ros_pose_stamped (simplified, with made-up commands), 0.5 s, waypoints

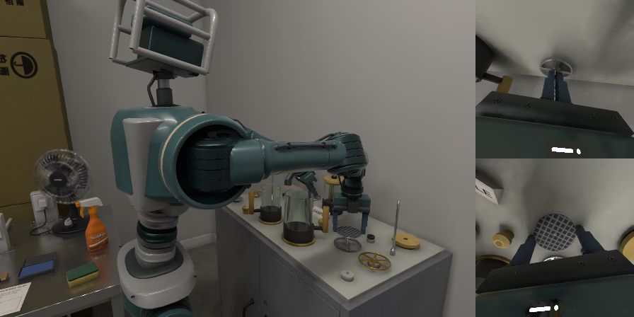R 590 -106 24, 0 0 -100, 75 -66 0, 79. L 708 187 38, 52 -11 -85, 20 98 0, 4. Base. Camera -146 -695 487, 46 86 -23, 88 -48 -2
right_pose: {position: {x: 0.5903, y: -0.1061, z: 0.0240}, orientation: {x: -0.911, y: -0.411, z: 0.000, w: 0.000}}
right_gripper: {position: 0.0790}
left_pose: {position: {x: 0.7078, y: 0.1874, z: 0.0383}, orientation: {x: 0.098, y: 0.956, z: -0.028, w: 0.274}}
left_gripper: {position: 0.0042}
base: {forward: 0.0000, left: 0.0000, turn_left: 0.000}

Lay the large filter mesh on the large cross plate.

right_pose: {position: {x: 0.5909, y: -0.1069, z: 0.0739}, orientation: {x: -0.912, y: -0.411, z: 0.000, w: 0.000}}
right_gripper: {position: 0.0742}
left_pose: {position: {x: 0.6954, y: 0.1905, z: 0.0862}, orientation: {x: 0.098, y: 0.956, z: -0.028, w: 0.274}}
left_gripper: {position: 0.0000}
base: {forward: -0.0001, left: -0.0001, turn_left: 0.000}
